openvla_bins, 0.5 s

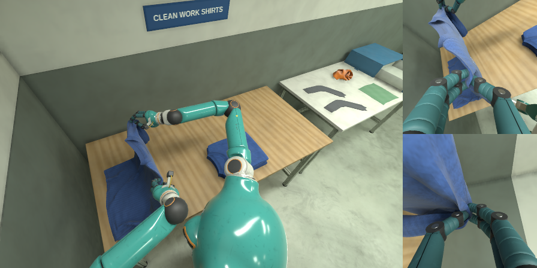R -342 -68 961, -93 4 36, -25 -79 -56, 0, tips 0 -9 146, 12 3 147, -12 4 147. L -162 197 752, -38 -8 92, 90 20 39, 0, tips 0 5 146, 12 -5 147, -12 -4 147. Base. Camera 1099, 4 -64 -76

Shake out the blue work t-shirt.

110 135 121 128 128 128 0 128 128 128 128 128 128 128 128 128 111 134 121 128 126 128 0 128 128 128 128 128 128 128 128 128 115 115 127
